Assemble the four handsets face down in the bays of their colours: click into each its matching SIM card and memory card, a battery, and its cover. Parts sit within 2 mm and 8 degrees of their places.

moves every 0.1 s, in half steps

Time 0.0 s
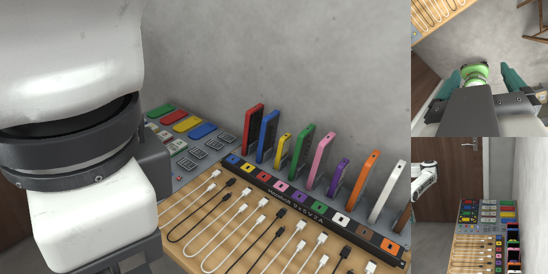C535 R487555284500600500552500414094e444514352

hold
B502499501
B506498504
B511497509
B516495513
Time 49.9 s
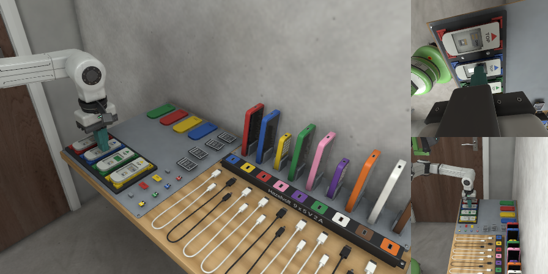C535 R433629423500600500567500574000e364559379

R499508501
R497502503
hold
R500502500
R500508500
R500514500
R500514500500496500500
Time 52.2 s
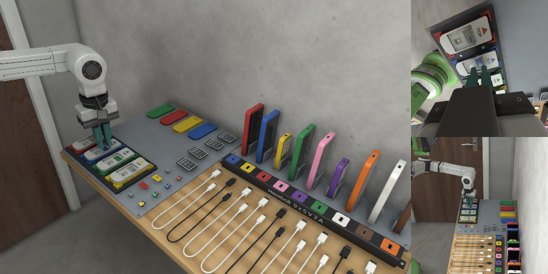C535 R435624422500600500580500560016e364556381

R537494475500538500500
R546498469500538500500
R548498467500538500500
R550498465500538500500
R550500465500536500500e529496524
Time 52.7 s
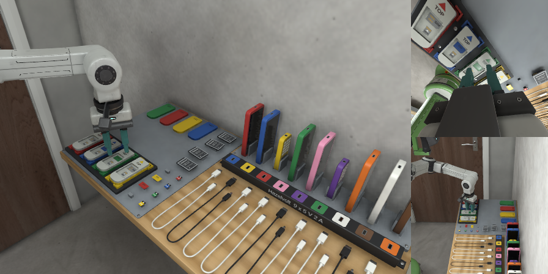C535 R447624414500600500596500529032e369555386

R551500464500536500500e531494526
R551500464500538500500e535498524
R551500467500538500500e538498524
R551500467500538500500e538498524
R550500465500536500500e539498523
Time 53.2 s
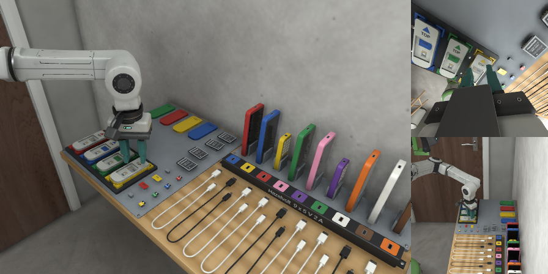C535 R461624404500600500600500495032e379554393

R547500465499536499500e541498522
R543500469499538499500
R538504474500538500500
R533508479500536500500
R527512482500536500500
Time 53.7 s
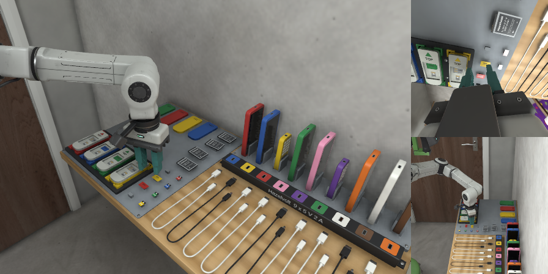C535 R471625397500600500592500462032e389554398

R520514486500538500500
R513516490500538500500
R507514496500538500500
R503510497500534500500e507488507
R501506499500522500500
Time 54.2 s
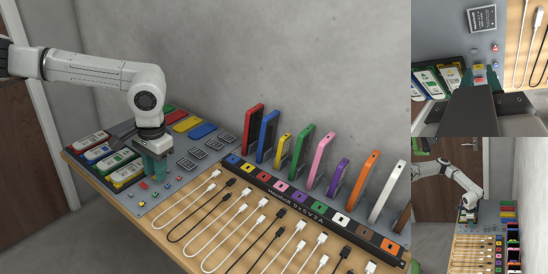C535 R474629396500600500575500434032e393552400

hold
hold
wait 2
R499508501
R499514501500502500500
R500514500
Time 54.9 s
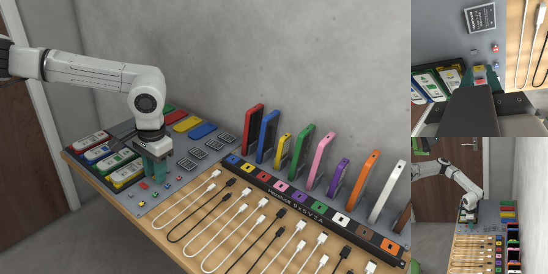C535 R474631396500600500574500433032e393553400

R500510497
R499506499
hold
R500500500
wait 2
R500498500500500500490
hold
